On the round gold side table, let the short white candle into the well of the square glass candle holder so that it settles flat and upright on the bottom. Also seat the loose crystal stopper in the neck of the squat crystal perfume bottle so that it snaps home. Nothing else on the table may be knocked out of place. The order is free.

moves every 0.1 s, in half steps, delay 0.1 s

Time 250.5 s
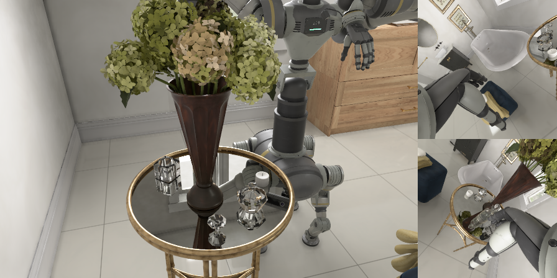C529 R490594519500600500515500401080t513490603i518589604m503590605r489590602l476588586e488501602 L608571497500600500485500599081t513510603i518411604m503410605r489410602l476412586e684531528

hold
R501506502
R507516506
R514536510500498500500
R520558516500496500500
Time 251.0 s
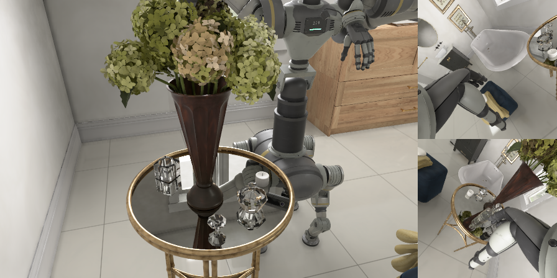C529 R492600521500600500516500401080t513490603i518589604m503590605r489590602l476588586e487501599 L608571497500600500485500599081t513510603i518411604m503410605r489410602l476412586e684531528

R528578519
R534592520e478518417
R540596512500502500500e473534398
R543596502500506500500e476550383
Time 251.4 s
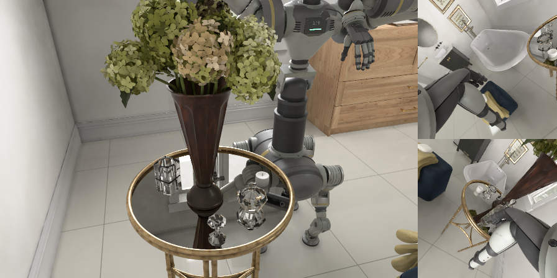C529 R499617524500600500516500401080t513490603i518589604m503590605r489590602l476588586e483505581 L608571497500600500485500599081t513510603i518411604m503410605r489410602l476412586e684531528

R549588489500510500500
R550578477500512500500
R547562474500510500500
R538546478500510500500
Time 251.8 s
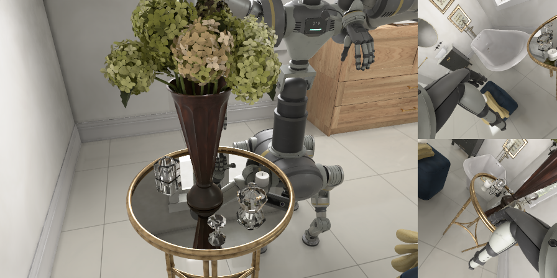C529 R510636519500600500507500400080t513490603i518589604m503590605r489590602l476588586e477520561 L608571497500600500485500599081t513510603i518411604m503410605r489410602l476412586e684531528

R526532481500508500500
R517520486
R509510492498502499500
hold
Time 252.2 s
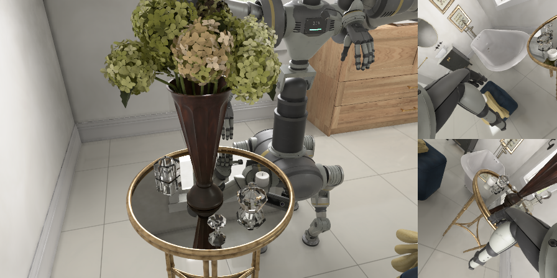C529 R514640517500600500504500400080t513490603i518589604m503590605r489590602l476588586e475529557 L608571497500600500485500599081t513510603i518411604m503410605r489410602l476412586e684531528

R502500501500500500500
hold
R500500500
hold
Ri501500500r500491501l500498501
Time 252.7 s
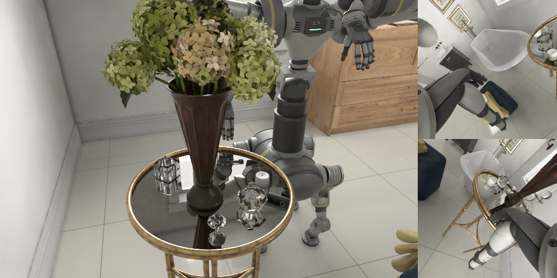C529 R514640517500600500504500400080t513490603i518589604m503590605r489590602l476588586e475529557 L608571497500600500485500599081t513510603i518411604m503410605r489410602l476412586e684531528

Rm501500500r500464495l502480506
Ri502500500m502500500r502446473l505455497
Rr502456456l506448473
Rl504467460
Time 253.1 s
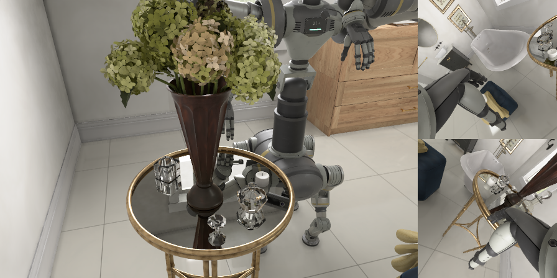C529 R514640517500600500504500400080t513490603i520589604m505590605r491536578l481543583e475529557 L608571497500600500485500599081t513510603i518411604m503410605r489410602l476412586e684531528

hold
Rl500500488
Rr500500498l501500498
Rr500501496l500500498
R501500496498500501500l500500498
